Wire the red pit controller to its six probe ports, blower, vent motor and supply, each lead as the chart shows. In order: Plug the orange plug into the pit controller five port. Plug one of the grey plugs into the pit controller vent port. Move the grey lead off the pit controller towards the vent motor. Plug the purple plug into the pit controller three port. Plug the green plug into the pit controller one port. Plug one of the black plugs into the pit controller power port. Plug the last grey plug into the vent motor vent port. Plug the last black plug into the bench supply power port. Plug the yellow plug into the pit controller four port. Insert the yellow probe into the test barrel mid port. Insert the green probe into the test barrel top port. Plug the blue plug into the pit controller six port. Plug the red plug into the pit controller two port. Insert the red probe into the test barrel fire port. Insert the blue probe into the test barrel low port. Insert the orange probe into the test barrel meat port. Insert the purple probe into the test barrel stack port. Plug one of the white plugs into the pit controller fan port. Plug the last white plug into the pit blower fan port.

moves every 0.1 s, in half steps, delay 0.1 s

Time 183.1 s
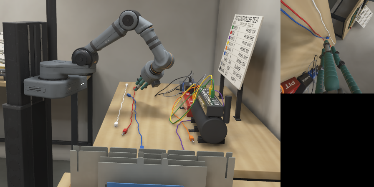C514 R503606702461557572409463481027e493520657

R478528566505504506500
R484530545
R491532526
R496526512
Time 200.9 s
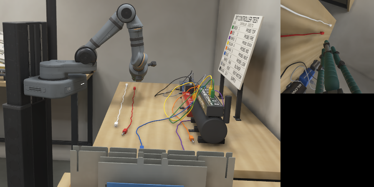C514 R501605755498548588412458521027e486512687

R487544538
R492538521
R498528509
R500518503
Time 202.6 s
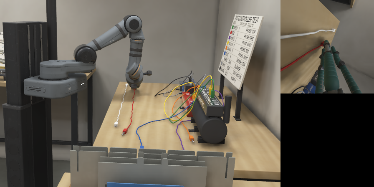C514 R497620774501547588414456524027e493525707

R502512501
R500508500
hold
hold
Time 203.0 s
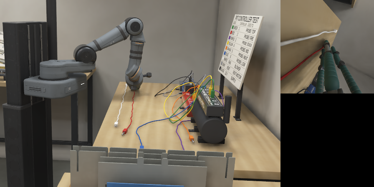C514 R498622775501547588414456525027e494528708

R500500500500500500472
hold
hold
hold
hold
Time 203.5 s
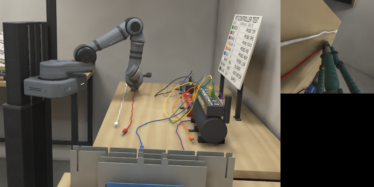C514 R498622775501547588414456525018e494528708

hold
hold
hold
hold
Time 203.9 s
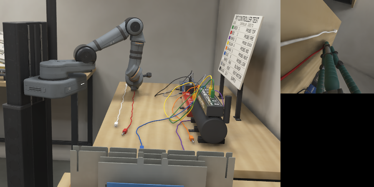C514 R498622775501547588414456525016e494528708

hold
R500482490
R501464476498498499500
R504450458495496496500
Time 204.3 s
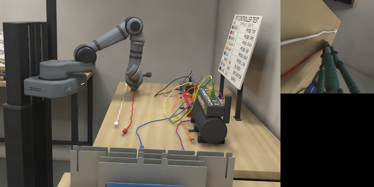C514 R498621774501547588414456525016e494527707

R508442446492494494500
R515438434484490491500
R521438426477486488500
R526444425472482487500
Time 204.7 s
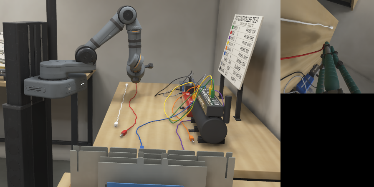C514 R500608763500553585411462524016e484512696

R532450427471482486500
R536456429470484483500
R540456430470484483500
R544456428470482483500
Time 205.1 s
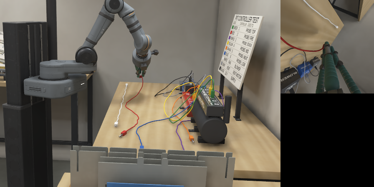C514 R507597746498570571404478519016e469501687

R548458426469482484500
R552460427471484486500
R556462425472484484500
R560462423470482483500
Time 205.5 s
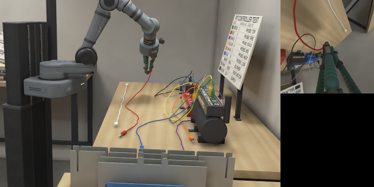C514 R517587730500584554401494510016e465499683

R565464424470482483500
R569466424470484483500
R572468424470484483500
R574472425472484484500
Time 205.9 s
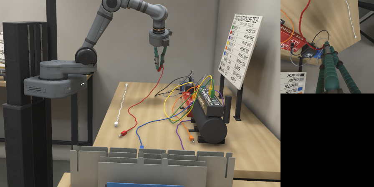C514 R532579713506594534400508496016e469500681

R576474425472484484500
R579478424470484483500
R580482427470484483500
R577490430470484483500
